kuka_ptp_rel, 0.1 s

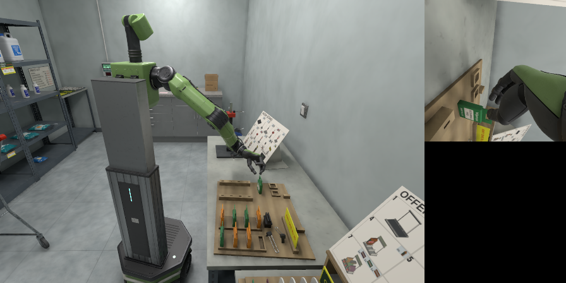R joints -40 57 82 -89 66, 44 -671 945, -82 -34 -46, 37 -93 3, 16, tips 15 31 124, 23 62 126, 7 63 125, -10 41 66. Torso joints 870. Base. Camera -981 -671 1579, 88 22 -42, 25 -97 1

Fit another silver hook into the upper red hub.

PTP_REL {A1 0.58, A2 -0.03, A3 0.74, A4 -1.03, A5 -0.47}
GRIP(15.8)
